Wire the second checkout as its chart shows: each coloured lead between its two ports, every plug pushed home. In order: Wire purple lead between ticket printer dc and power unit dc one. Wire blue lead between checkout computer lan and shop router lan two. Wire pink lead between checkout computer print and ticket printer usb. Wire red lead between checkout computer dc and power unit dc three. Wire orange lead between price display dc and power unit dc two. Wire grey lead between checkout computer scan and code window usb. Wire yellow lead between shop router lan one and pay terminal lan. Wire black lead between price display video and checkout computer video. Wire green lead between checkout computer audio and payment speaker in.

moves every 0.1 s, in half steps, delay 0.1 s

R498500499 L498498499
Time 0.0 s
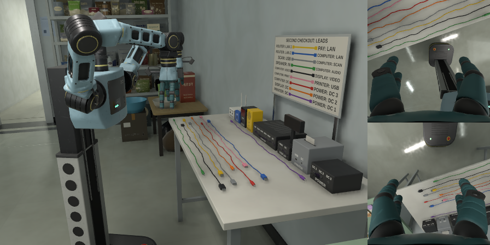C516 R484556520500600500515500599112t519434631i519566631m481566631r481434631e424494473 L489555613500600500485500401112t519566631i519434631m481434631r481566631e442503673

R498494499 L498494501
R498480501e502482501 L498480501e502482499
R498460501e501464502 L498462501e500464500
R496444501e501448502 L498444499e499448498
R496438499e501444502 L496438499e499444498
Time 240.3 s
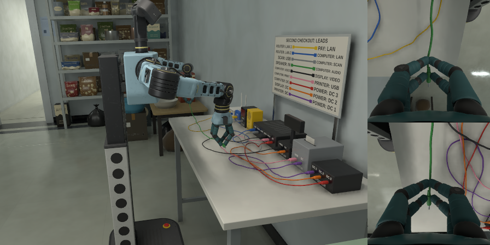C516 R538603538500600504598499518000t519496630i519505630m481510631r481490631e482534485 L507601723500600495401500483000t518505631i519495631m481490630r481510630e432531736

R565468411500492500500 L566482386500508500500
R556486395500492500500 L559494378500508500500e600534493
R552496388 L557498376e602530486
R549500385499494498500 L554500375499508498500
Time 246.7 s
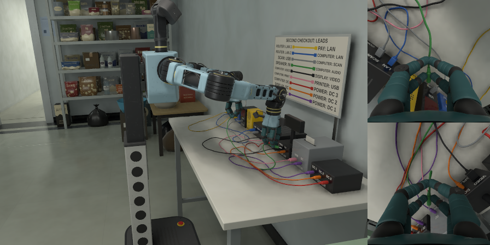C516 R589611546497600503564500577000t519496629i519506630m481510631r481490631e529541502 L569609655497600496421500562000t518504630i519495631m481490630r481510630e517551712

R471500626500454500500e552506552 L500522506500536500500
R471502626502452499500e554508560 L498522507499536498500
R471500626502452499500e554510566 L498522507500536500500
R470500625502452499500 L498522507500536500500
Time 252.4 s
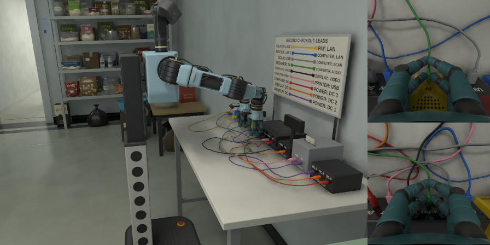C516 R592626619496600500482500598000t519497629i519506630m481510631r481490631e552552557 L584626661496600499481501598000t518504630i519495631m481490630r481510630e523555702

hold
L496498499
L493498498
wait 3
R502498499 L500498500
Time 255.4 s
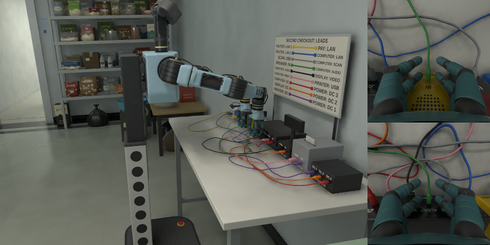C516 R593625619495600499482500598030t519476631i519522631m481522631r481478631e552552558 L585625662496600499481501598030t518524631i519478631m481478631r481522631e523555701

R473426493t500501500i500499500m500499500 L476432494
R456404491r500501500 L460410492r500499500
R434398485 L440404488
R414402480498500501500 L423406486
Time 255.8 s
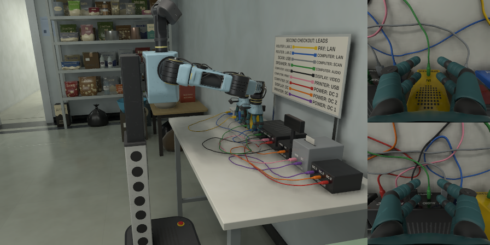C516 R590616618496600500482500598031t519477631i519524631m481524631r481476631e553547553 L582616661496600499481500598031t518524631i519476631m481476631r481524631e522551705

R404408469e496460435 L408414490e473468551
R404418452e492460427 L402418498501502502500
R413424433e483468417 L397424512
R422432414e474472406 L398428528
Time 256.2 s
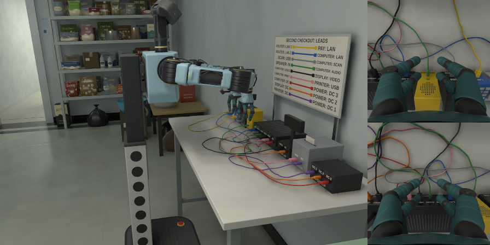C516 R575600614497600500482500598030t519477631i519524631m481524631r481477631e553541542 L569601659497600499482500598031t518524631i519477631m481477631r481523631e517545715

R429436401 L399432541
R432440397 L399436549
R433440394499502502500 L401436555
R435440394 L402438557
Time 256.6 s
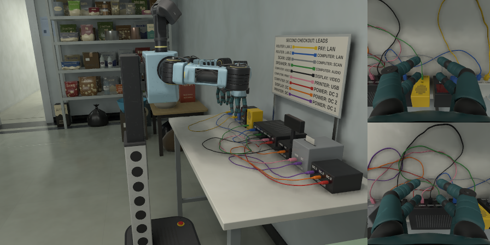C516 R563589599497600500482500598030t519477631i519524631m481524631r481477631e547536525 L552590665497600499482500598031t518524631i519477631m481477631r481523631e507541725

R435440394 L402438557
R435442394 L402438557
R446452411 L417448546
R464470444 L446468530
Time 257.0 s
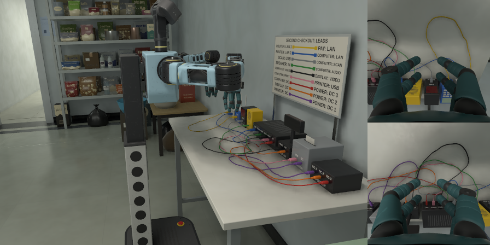C516 R553579582497600500483499598030t519477631i519523631m481524631r481477631e536532508 L536579674497600499482500598031t518524631i519477631m481477631r481523631e492536735

L475486513501502504500
hold
hold
R500500500
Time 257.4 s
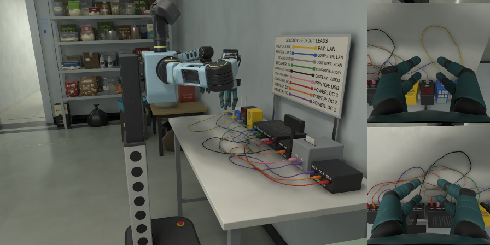C516 R548575575497600500483500598030t519477631i519523631m481524631r481477631e529531502 L530575678496600500483500599031t518524631i519477631m481477631r481523631e485534737

hold
hold
R496498499
hold
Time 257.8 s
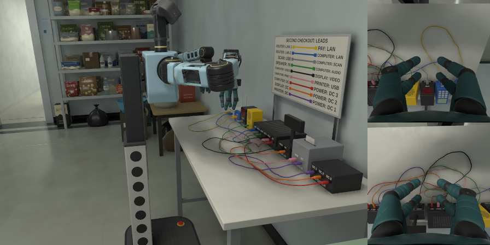C516 R548575575496600499483500598030t519477631i519523631m481524631r481477631e530531502 L530575678496600500483499599031t518524631i519477631m481477631r481523631e485534737

hold
B496500500
B483500500
R493498498 B467500500
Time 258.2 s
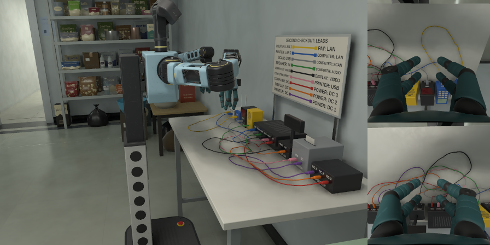C516 R548575575496600499483500598030t519477631i519523631m481524631r481477631e529531502 L530575678495600500483499599031t518524631i519477631m481477631r481523631e485534737

B457500500
B457500499
B466500499
B482500500
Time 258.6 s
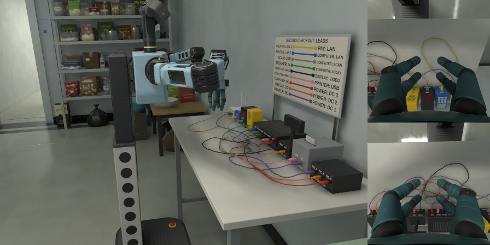C516 R531575571497600499483500599030t519477631i519523631m481524631r481477631e514531499 L513575675496600500483499599031t518524631i519477631m481477631r481523631e470534734

L519506503
hold
hold
hold
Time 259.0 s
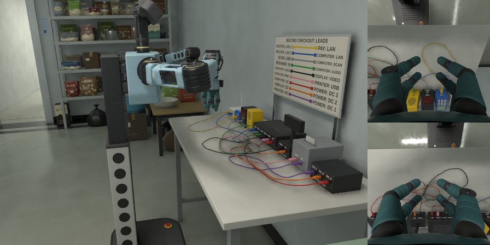C516 R529576571496600499483500599030t519477631i519523631m481524631r481477631e510531499 L511576674495600500483499599031t518524631i519477631m481477631r481523631e466535733

hold
hold
hold
hold
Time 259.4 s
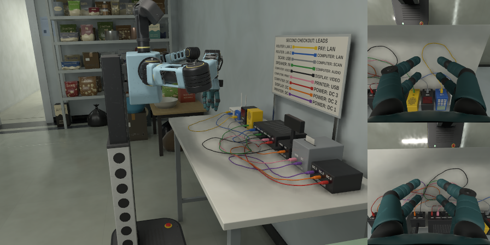C516 R527575571496600499483500599030t519477631i519523631m481524631r481477631e509531498 L509575674496600500483499599031t518524631i519477631m481477631r481523631e466534733

hold
hold
hold
hold
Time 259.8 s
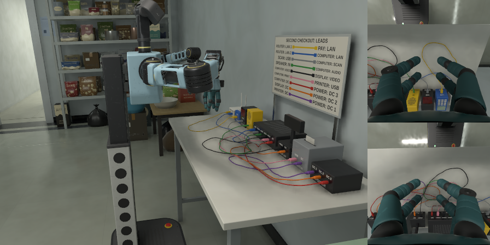C516 R529575571496600499483500599030t519477631i519523631m481524631r481477631e510531499 L510575674495600500483499599031t518524631i519477631m481477631r481523631e466534733

hold
hold
hold
hold
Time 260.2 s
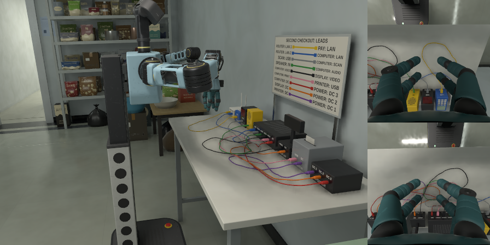C516 R528575571496600499483500599030t519477631i519523631m481524631r481477631e510531499 L510575674496600500483499599031t518524631i519477631m481477631r481523631e466534733

hold
hold
hold
hold
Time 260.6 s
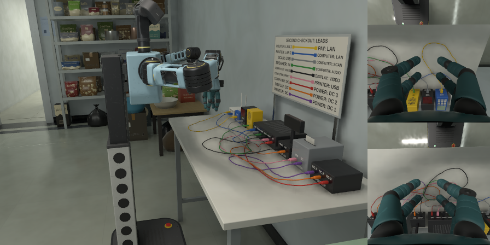C516 R528575571496600499483500599030t519477631i519523631m481524631r481477631e510531499 L510575674496600500483499599031t518524631i519477631m481477631r481523631e466534733

hold
hold
hold
hold
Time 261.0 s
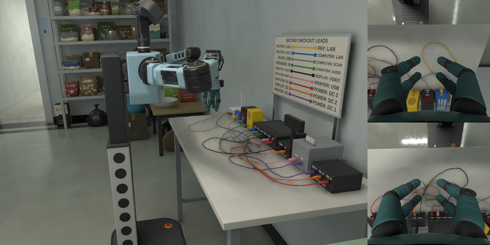C516 R528575571496600499483500599030t519477631i519523631m481524631r481477631e510531499 L510575674496600500483499599031t518524631i519477631m481477631r481523631e466534733

done
